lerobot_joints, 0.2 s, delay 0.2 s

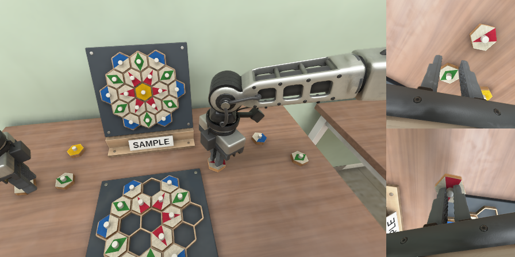R joints 92 31 -106 107 -92 75 -40, 403 -97 83, 0 -1 -100, -90 -43 1, 11. L joints 67 76 -79 107 -99 81 -30, 388 373 70, 0 0 -100, 88 48 -1, 29. Torso joints 388. Base. Camera 121 -8 484, 71 -7 -70, -9 -100 0
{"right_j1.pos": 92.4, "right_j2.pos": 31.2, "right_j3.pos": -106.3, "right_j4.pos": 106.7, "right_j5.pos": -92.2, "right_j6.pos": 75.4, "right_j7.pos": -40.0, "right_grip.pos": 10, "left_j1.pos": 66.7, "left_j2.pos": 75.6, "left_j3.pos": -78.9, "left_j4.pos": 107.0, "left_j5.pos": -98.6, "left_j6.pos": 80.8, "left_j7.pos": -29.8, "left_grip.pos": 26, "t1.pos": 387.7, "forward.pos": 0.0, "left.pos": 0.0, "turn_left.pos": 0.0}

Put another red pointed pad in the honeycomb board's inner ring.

{"right_j1.pos": 91.7, "right_j2.pos": 16.2, "right_j3.pos": -105.0, "right_j4.pos": 107.2, "right_j5.pos": -92.5, "right_j6.pos": 76.0, "right_j7.pos": -25.6, "right_grip.pos": 0, "left_j1.pos": 69.1, "left_j2.pos": 75.1, "left_j3.pos": -81.4, "left_j4.pos": 94.0, "left_j5.pos": -96.3, "left_j6.pos": 78.6, "left_j7.pos": -36.1, "left_grip.pos": 26, "t1.pos": 386.5, "forward.pos": -0.3, "left.pos": 0.0, "turn_left.pos": 0.0}
